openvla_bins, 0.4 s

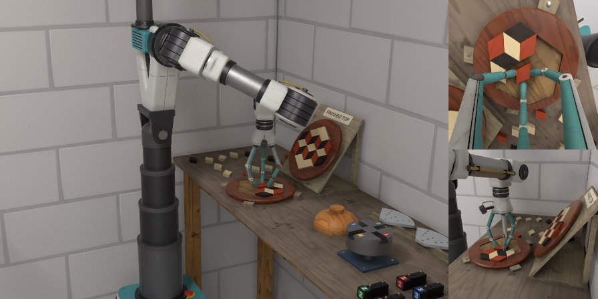R 136 120 2157, -1 95 30, -84 -17 52, 30, tips 0 -23 199, 20 12 199, -15 9 198. Base. Camera 1596, 0 -95 -30

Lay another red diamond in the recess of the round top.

128 128 128 128 128 128 42 128 125 129 131 132 129 128 128 128 128 128 128
